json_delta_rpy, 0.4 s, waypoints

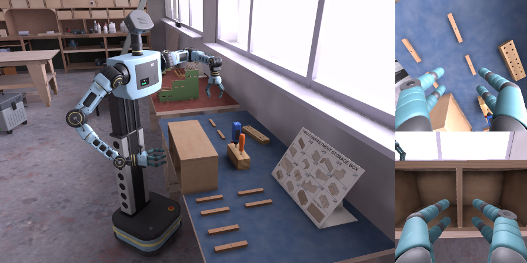R 370 -225 955, 72 70 0, 70 -72 0, 40, tips 19 -28 131, 19 28 131, -19 28 131, -19 -28 131. L 357 382 1121, 0 -1 -100, 94 35 0, 60, tips 18 38 131, 19 -38 131, -19 -38 131, -19 38 131. Base. Camera 1216 -1268 1735, -47 77 -43, 86 51 -1

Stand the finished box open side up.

{"right": {"position": {"x": 12.3, "y": 19.5, "z": -4.5}, "rotation": {"roll": -0.3, "pitch": 0.3, "yaw": 0.1}, "thumb": {"thumb_x": 0.0, "thumb_y": -0.2, "thumb_z": 0.0}, "index": {"index_x": 0.0, "index_y": 0.1, "index_z": -0.6}, "middle": {"middle_x": 0.0, "middle_y": 0.4, "middle_z": -0.1}, "ring": {"ring_x": 0.0, "ring_y": -0.5, "ring_z": -0.1}}, "left": {"position": {"x": -0.1, "y": 0.2, "z": -0.2}, "index": {"index_x": 0.0, "index_y": -0.7, "index_z": 0.4}, "middle": {"middle_x": 0.0, "middle_y": -0.2, "middle_z": 0.2}, "ring": {"ring_x": 0.0, "ring_y": -0.2, "ring_z": 0.0}}, "base": {"forward": 0.1, "left": 0.0, "turn_left": 0.0}}
